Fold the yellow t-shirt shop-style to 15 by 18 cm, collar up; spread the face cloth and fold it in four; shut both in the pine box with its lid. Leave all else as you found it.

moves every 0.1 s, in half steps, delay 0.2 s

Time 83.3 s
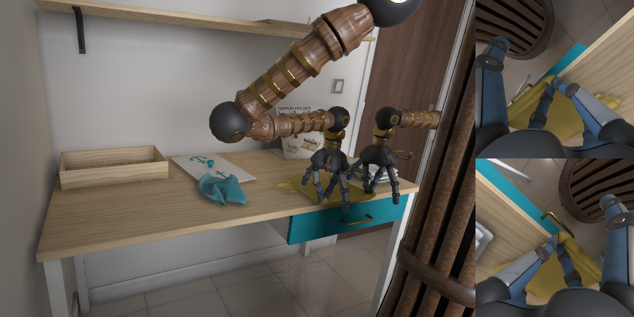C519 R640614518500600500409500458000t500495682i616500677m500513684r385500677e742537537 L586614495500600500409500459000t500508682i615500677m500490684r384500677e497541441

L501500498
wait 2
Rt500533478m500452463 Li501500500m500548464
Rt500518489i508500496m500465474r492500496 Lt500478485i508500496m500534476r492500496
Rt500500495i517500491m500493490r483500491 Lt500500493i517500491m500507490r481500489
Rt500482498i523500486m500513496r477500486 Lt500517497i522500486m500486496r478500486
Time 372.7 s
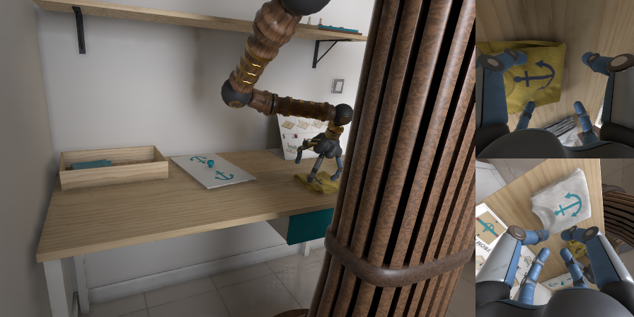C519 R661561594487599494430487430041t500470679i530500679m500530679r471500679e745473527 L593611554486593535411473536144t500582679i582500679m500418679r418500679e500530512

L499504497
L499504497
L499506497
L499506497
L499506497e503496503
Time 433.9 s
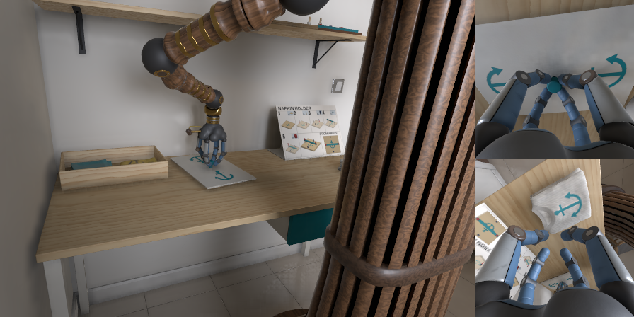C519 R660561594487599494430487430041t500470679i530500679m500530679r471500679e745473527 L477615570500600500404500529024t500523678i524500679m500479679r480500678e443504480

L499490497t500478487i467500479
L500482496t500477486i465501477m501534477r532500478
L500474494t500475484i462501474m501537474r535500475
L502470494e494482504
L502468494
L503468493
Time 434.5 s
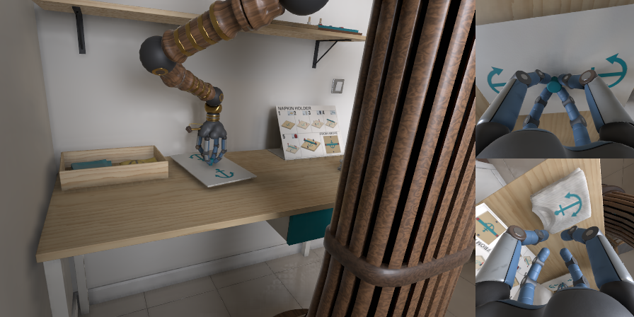C519 R660561594487599494430487430041t500470679i530500679m500530679r471500679e745473527 L477612570500600500404500529023t500522678i524500679m500480679r480500678e442503479

L502470490
L503470488
L503470486
L503474486
L504476489
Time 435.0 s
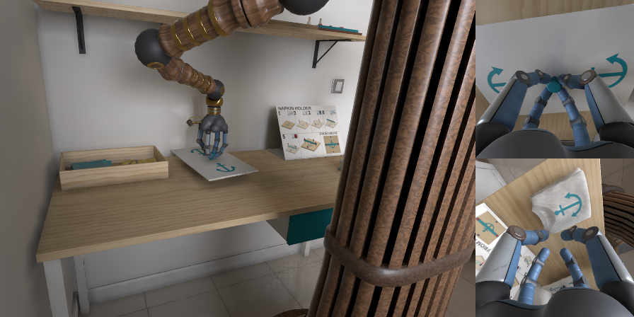C519 R660561594487599494430487430041t500470679i530500679m500530679r471500679e745473527 L478604568500600500404500529023t500522678i524500679m500480679r480500678e439499477

L504482491
L501488492
hold
hold
hold
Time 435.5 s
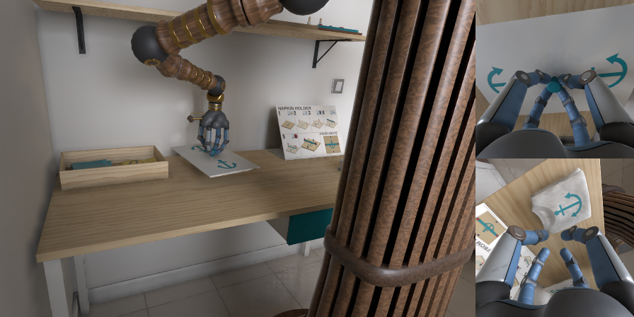C519 R661561594487599494430487430041t500470679i530500679m500530679r471500679e745473527 L479600566500600500404500529023t500522678i524500679m500480679r480500678e437497475

L499494497
L499490497
L498484495500498500500
L494480493500496500500
L492476493500494500500
L490472492500494500500e494482500
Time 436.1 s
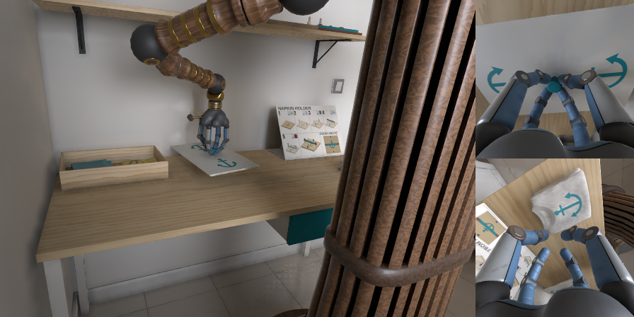C519 R660561594487599494430487430041t500470679i530500679m500530679r471500679e745473527 L479598565500600500404500528023t500522678i524500679m500480679r480500678e437496475

L488468491500494500500
L488466491500492500500
L485472490498490499500
L480478490500486500500
L478484489500482500500
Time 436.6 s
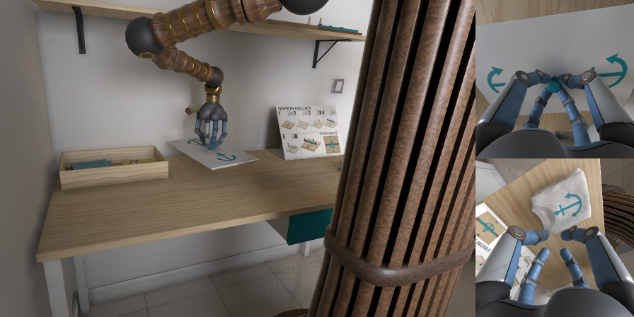C519 R660561594487599494430487430041t500470679i530500679m500530679r471500679e745473527 L476591564500600500402500522023t500522678i524500679m500480679r480500678e435492472

L475486486500480500500m502537474r535499475
L472488485500478500500
L472488485500478500500
L471490486500478500500e493496484
L467490485500476500500e493496484
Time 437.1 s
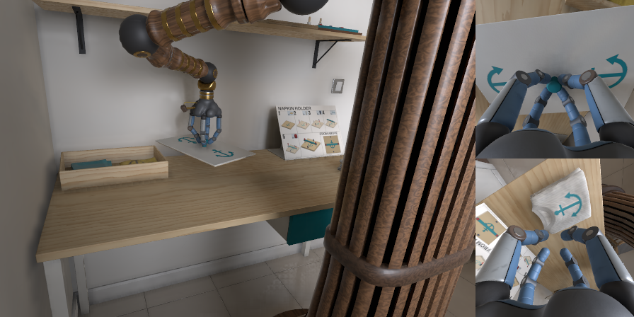C519 R660561594487599494430487430041t500470679i530500679m500530679r471500679e745473527 L469588561500600500400500503023t500522678i524500679m500480679r481500678e432491467

L465492484500476500500e494500483
L465492484500476500500e495502481
L464494482500476500500e495502481
L462496481500476500500e495502481
L458496481500476500500e495502481
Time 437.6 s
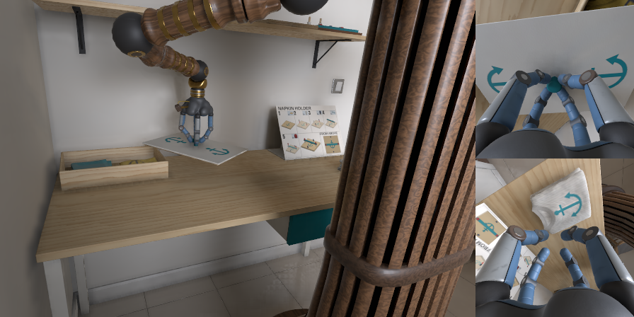C519 R660561594487599494430487430041t500470679i530500679m500530679r471500679e745473527 L460586557500600500402500480023t500522678i524500679m500480679r481500678e430491461

L455496484500478500500e495502479
L450496485500478500500e496500483
L448496486500476500500e496500483
L443496486499476502500e497500486
L441496486499476502500e497498486
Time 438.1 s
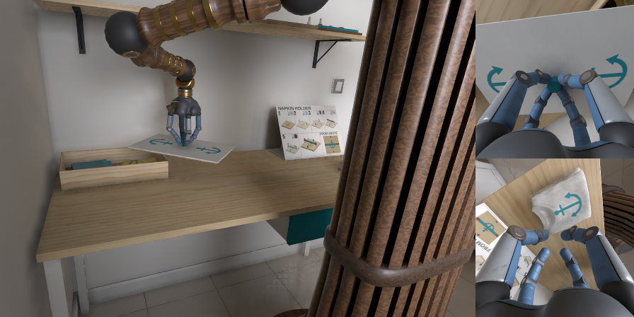C519 R660561594487599494430487430041t500470679i530500679m500530679r471500679e745473527 L448587553500600500409500459023t500522678i524500679m500480679r481500678e429492454

L440496487502476501500e498500489
L438496489502478501500e498502489
L436496488500478500500e498500493
L438496489500476500500e499500497
L437496490499476502500
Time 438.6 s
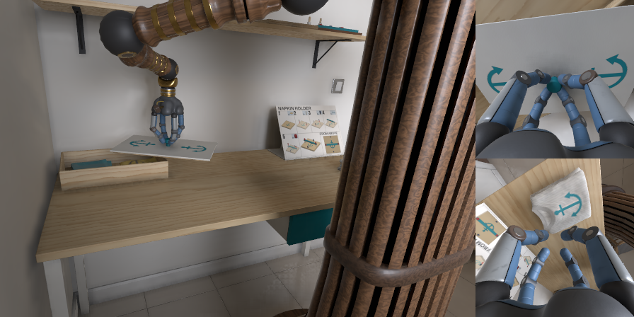C519 R660561594487599494430487430041t500470679i530500679m500530679r471500679e745473527 L431587550500600500421500439023t500522678i524500679m500480679r481500678e428492448

L435498490499476502500
L435496490502476501500
L438496489502476501500e500498506
L440496489499478502500t501475484i461501473m502537474e501494509
L442496490499480502500e502498511
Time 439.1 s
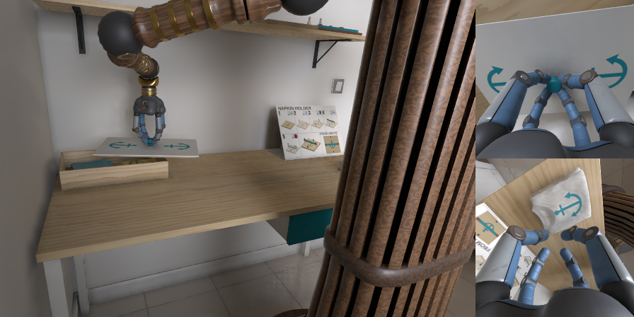C519 R660561594487599494430487430041t500470679i530500679m500530679r471500679e745473527 L413587548500600500437500422023t500522678i524500679m500480679r481500678e427493446

L443498491502482501500e501502513
L443500491502488501500e502500511
L446502490499490502500e503500519
L450504491499490502500e504502523
L455506493501492503500e503504525
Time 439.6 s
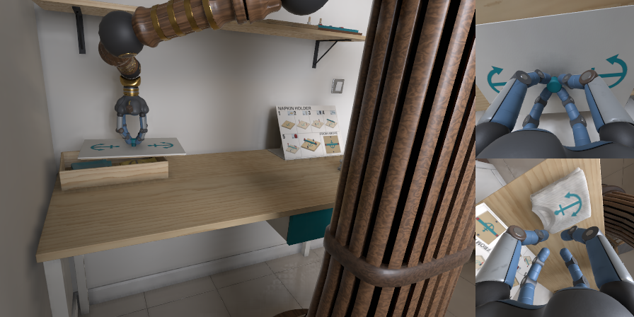C519 R660561594487599494430487430041t500470679i530500679m500530679r471500679e745473527 L397588545500600500451500413023t500522678i524500679m500480679r481500678e428492448

L459506495502494501500e505502519
L465504495502494501500t501475485r534500476
L470502495499494502500
L474502494499494502500t501475485
L478500496t501475484
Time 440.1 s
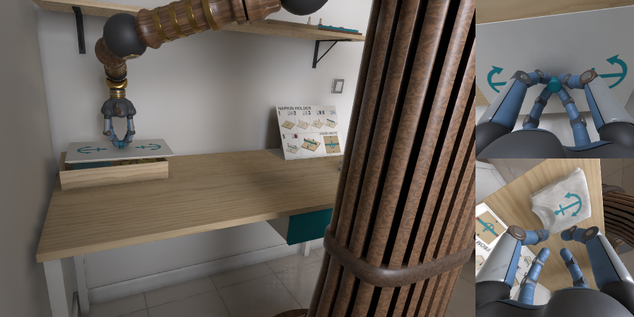C519 R660561594487599494430487430041t500470679i530500679m500530679r471500679e745473527 L385591544500600500457500410023t500522678i524500679m500480679r481500678e429493452

L483500495500498500500t501475484i461501472
L486498497499496502500t501475484
L490496498t501475484
L496496499t501475484
L499496497502500501500t501475484
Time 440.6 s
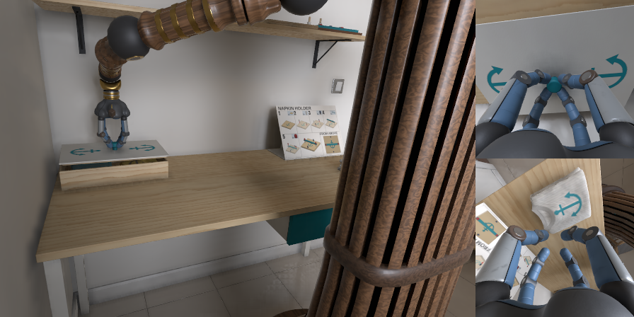C519 R660561594487599494430487430041t500470679i530500679m500530679r471500679e745473527 L379592543500600499461499408023t500522678i524500679m500480679r481500678e430494455

Lt501475484
Lt501475484
Lt501475484
Lt501475484
Lt501475484
L504494500t501475485i460501472
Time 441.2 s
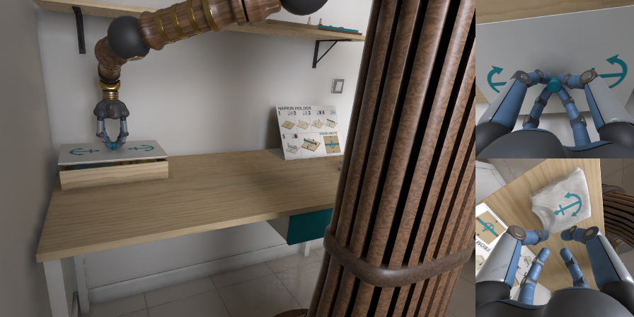C519 R660561593487599494430487430041t500470679i530500679m500530679r471500679e745473527 L379593543500600500461500408023t500522678i524500679m500480679r481500678e430494455

Lt501475485
L503494497t501475485
Lt501475484
Lt501475485
Lt502475485
Lt502475485r533500477
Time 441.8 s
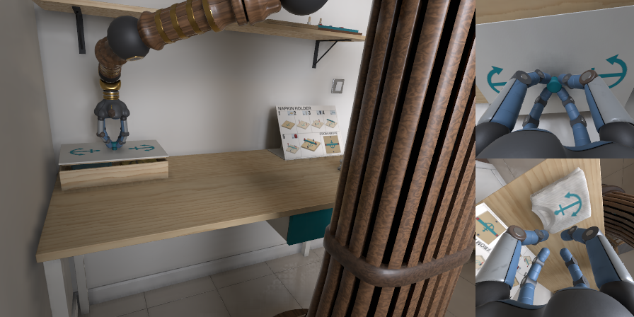C519 R660561593487599494430487430041t500470679i530500679m500530679r471500679e745473527 L379592543500600500461500408023t500522678i524500679m500480679r481500678e430494455

L503496499t502475485
L501498498499500497500t502475485
L500502500t502475485m502536475
L498504499500498500500t502475485
L499504497500498500500t502475485
L499502497t502475485
L501502498t502475484i460501471
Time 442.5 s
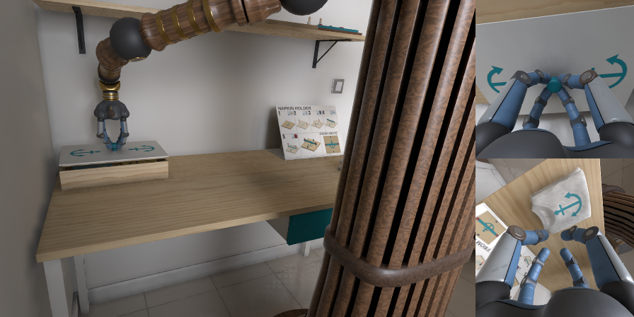C519 R660561594487599494430487430041t500470679i530500679m500530679r471500679e745473527 L379594543501600499461500408023t500522678i524500679m500480679r480500678e430494457

L501502498498498499500t502475484
L501500498t502475485
Lt502475485i460501472
Lt502475485
L501494498t502475484i460501471
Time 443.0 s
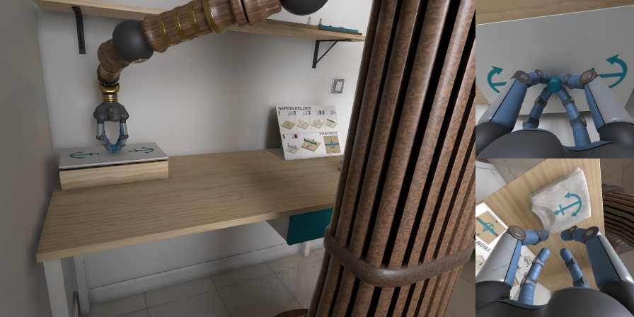C519 R660561593487599494430487430041t500470679i530500679m500530679r471500679e745473527 L378596543502600498462499407023t500522678i524500679m500480679r480500678e431495459

Lt502475484
Lt502475484
Lt502475485
Lt502475485
Lt502475484
L501498496t502475484
Lt502475484
L501498498t502475484
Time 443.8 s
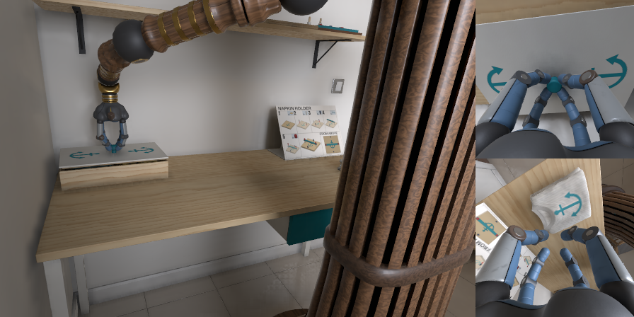C519 R660561594487599494430487430041t500470679i530500679m500530679r471500679e745473527 L378596543501600498462499407023t500522678i524500679m500480679r480500678e431495459

L501498498t502475484
L503498499t502475484
L501498498t502475484
L501498498t502475484
L501498496t502475484
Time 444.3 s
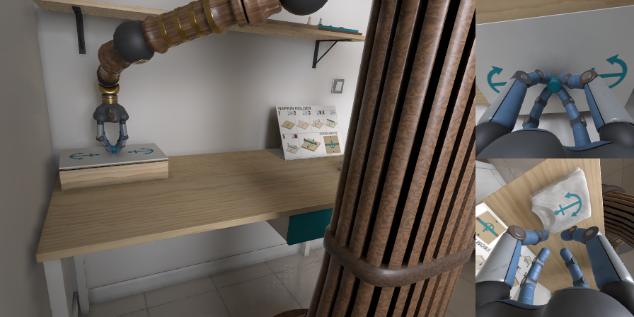C519 R660561594487599494430487430041t500470679i530500679m500530679r471500679e745473527 L378597543502600498462499407023t500522678i524500679m500480679r480500678e431496460

L501498496t502475484
L501500498t502475484
Lt502475485
L501498496t502475485
L501498496t502475485i460501472
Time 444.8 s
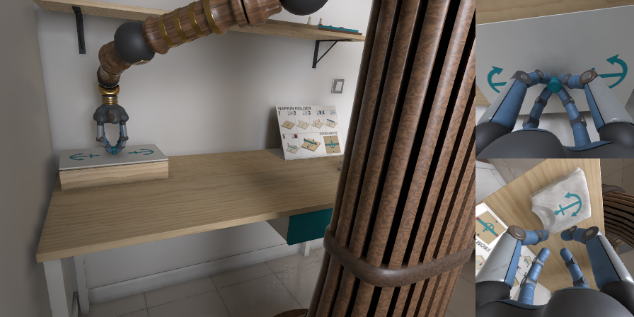C519 R660561593487599494430487430041t500470679i530500679m500530679r471500679e745473527 L378598543501600498462499407023t500522678i523500679m500479679r480500678e432496460

L503500497t502475484i460501471
L503500499t502475484
Lt502475484
L501500498501500498500t502475484i461501472r532500478
L501502498t502475484
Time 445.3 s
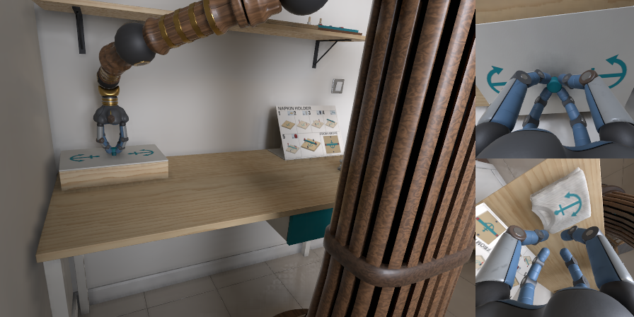C519 R660561593487599494430487430041t500470679i530500679m500530679r471500679e745473527 L378598543501600499462499407023t500522678i524500679m500480679r481500678e432497460

L503504499t502475484
L503504497t502475485
Lt502475484
Lt502475484
Lt502475484
Lt502475484
L501506498t502475484
L501508498t502475484
L501510496t502475485
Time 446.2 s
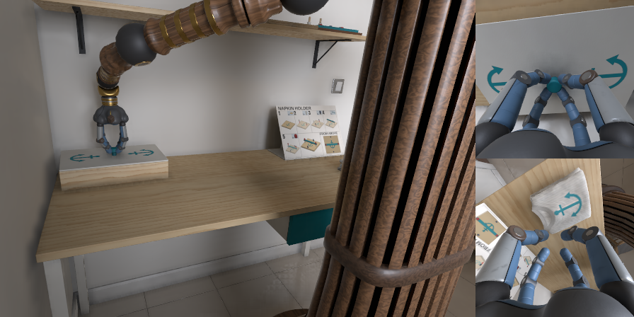C519 R660561594487599494430487430041t500470679i530500679m500530679r471500679e745473527 L378599543502600499462500407023t500522678i524500679m500480679r481500678e432497461

Lt502475485
Lt502475485
L503512497t502475484
Lt502475484
Lt502475484
L501512496t502475484
Lt502475485
Lt502475485
Lt502475485
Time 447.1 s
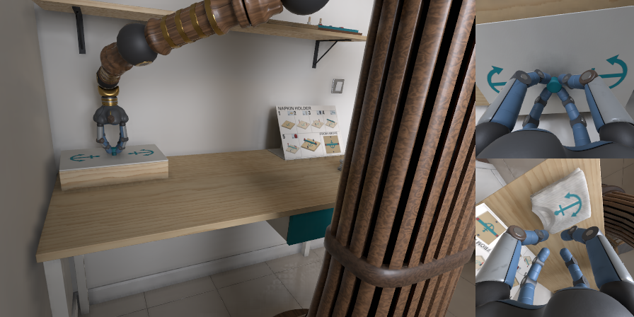C519 R661561594487599494430487430041t500470679i530500679m500530679r471500679e745473527 L378599544502600499462500407023t500522678i524500678m500480679r481500678e432497461

Lt502475485
Lt502475485m501536475r531501479
Lt502475485
Lt502475485
Lt502475485
Lt502475485
Lt502475485
Lt503475484
Lt503475484
Lt503475485
Lt503475485
Lt503475485
L502516494t502480488i467501479m501530481r526500484
L502514494t501492496i486500493m501512494r510500495
L501512496t500501500i500500501m500499500r499500500
Lt500501500i501500500
L503512497t500501500i501500500m500499500r499500500
Lt500502500i501500499m500499500r498500500
L504502495t500504499i504500499m500495499r494500499
Lt500512500i511500499m500486499r486500500
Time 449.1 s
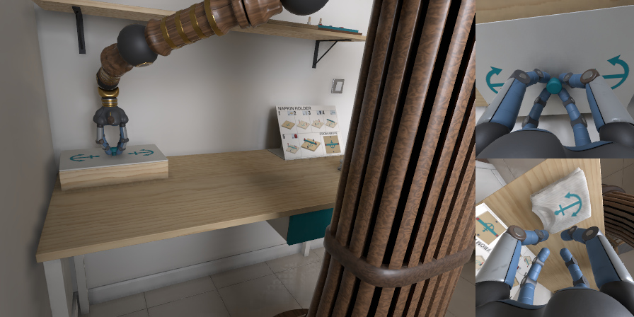C519 R660561594487599494430487430041t500470679i530500679m500530679r471500679e745474527 L378600544502600499462500407029t500525679i527500679m500477679r478500679e433498462

L501498496t500516500i516500499m500481499r481500500
Lt500518501i517500501m500481501r481500501
Lt500517501i517500501m500482501r482500501
Lt500517500i518500500m500483500r482500500
Lt500512500i514500500m500486500r485500500
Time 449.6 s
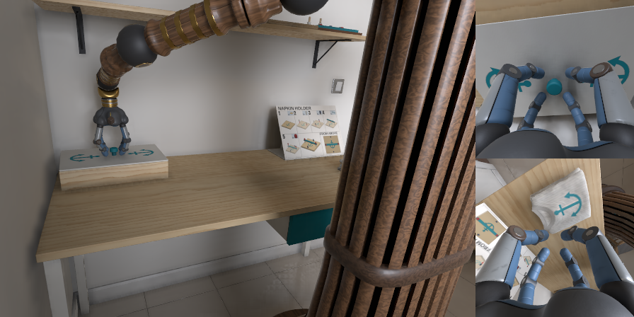C519 R660561593487599494430487430041t500470679i530500679m500530679r471500679e745473527 L378600543502600499462500407068t500545679i543500679m500457679r457500679e433498461

Lr491500500
hold
L501496496
L501492498
L501480498
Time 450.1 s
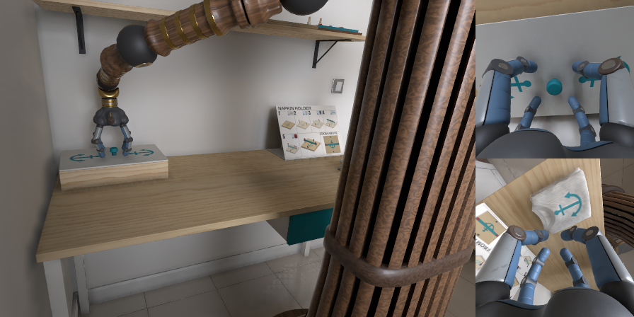C519 R660561594487599494430487430041t500470679i530500679m500530679r471500679e745473527 L378600543502600499462500407099t500559679i559500679m500441679r441500679e433498461

L501466498
L501454496
L501446496
L509444493500506500500
L520444486502514501500e482472469
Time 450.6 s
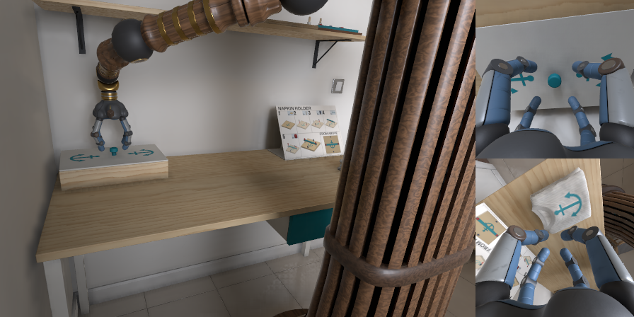C519 R660561594487599494430487430041t500470679i530500679m500530679r471500679e745473527 L378592543502600499462500407099t500559679i559500679m500441679r441500679e431495458

L538444474502518501500e478468446
L557446464500518500500e483480433
L568454458500520500500e487484428
L572464458500520500500
L570472459501520498500
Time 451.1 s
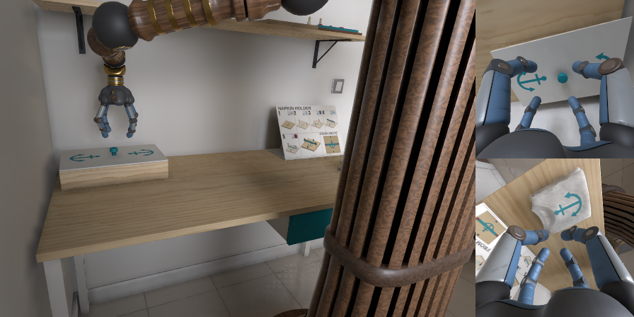C519 R660561593487599494430487430041t500470679i530500679m500530679r471500679e745473527 L388577538500600499450499414099t500559679i559500679m500441679r441500679e426488444

L568478464499518497500
L565482465499518497500
L567484466499520497500e499492463
L568486464499520497500e499490463
L570486465499518497500e500492466
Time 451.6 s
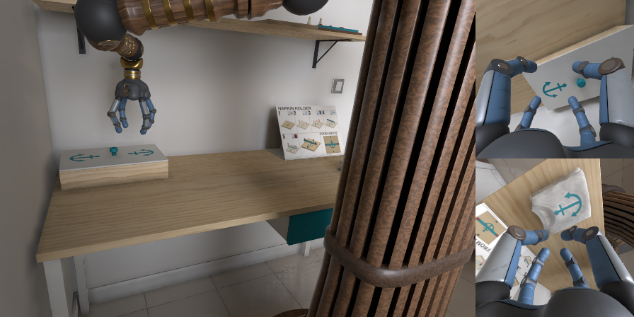C519 R660561594487599494430487430041t500470679i530500679m500530679r471500679e745473527 L407570528499600500435499424099t500559679i559500679m500441679r441500679e425486426

L571486466499518497500
L573488466499518497500
L573492466499518497500
L573492466499518497500
L567494471501516498500
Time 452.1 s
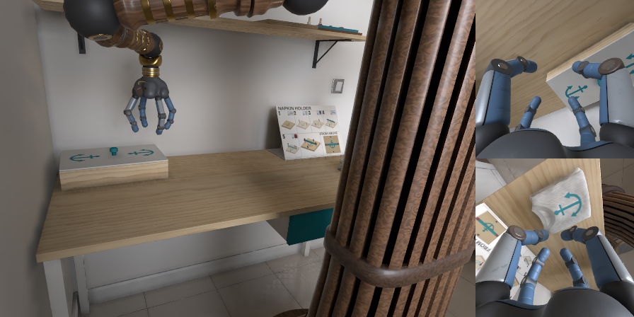C519 R660561593487599494430487430041t500470679i530500679m500530679r471500679e745473527 L426566519499600500422499437099t500559679i559500679m500441679r441500679e425483416

L558496473500514500500e501496486
L547498478498512499500e500494496
L539498483499510497500e500498500
L526500489
L514500491499502497500
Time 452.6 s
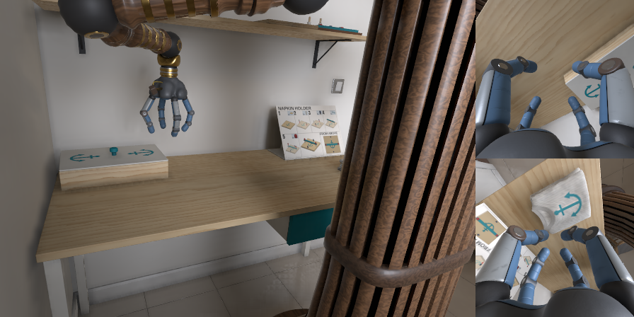C519 R660561593487599494430487430041t500470679i530500679m500530679r471500679e745473527 L443565512499600500414499448099t500559679i559500679m500441679r441500679e426483410

L509500495
L503500497500502500500
hold
hold
hold
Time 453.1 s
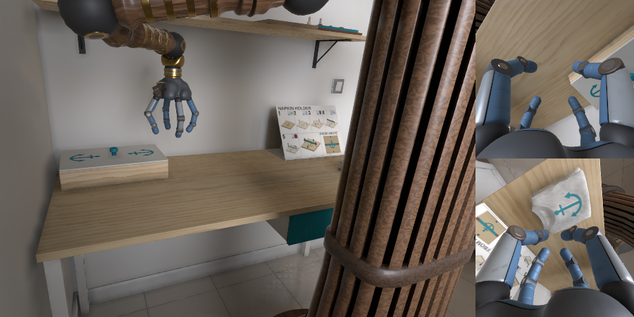C519 R660561594487599494430487430041t500470679i530500679m500530679r471500679e745473527 L446565511500600500413500451099t500559679i559500679m500441679r441500679e426483409

hold
L499500497
hold
hold
hold
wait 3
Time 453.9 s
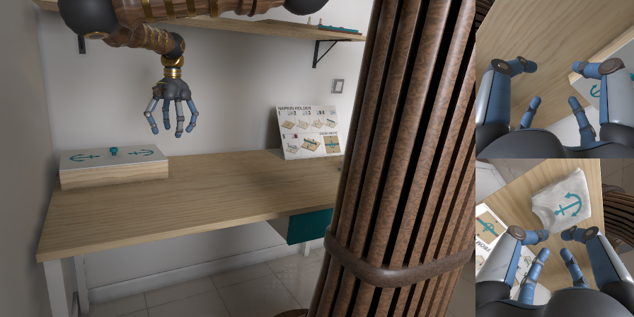C519 R660561594487599494430487430041t500470679i530500679m500530679r471500679e745473527 L445566511500600500413500451099t500559679i559500679m500441679r441500679e426483409

hold
hold
hold
hold
hold
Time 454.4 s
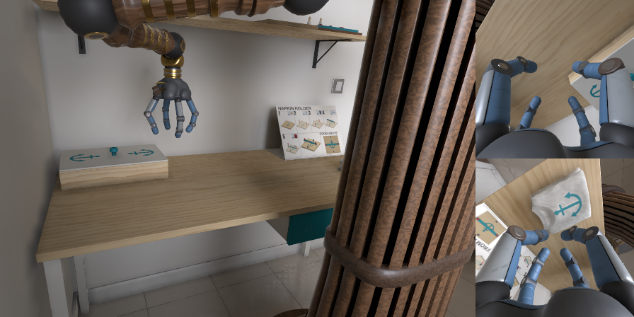C519 R660561594487599494430487430041t500470679i530500679m500530679r471500679e745473527 L445566511500600500413500451099t500559679i559500679m500441679r441500679e426483409

done
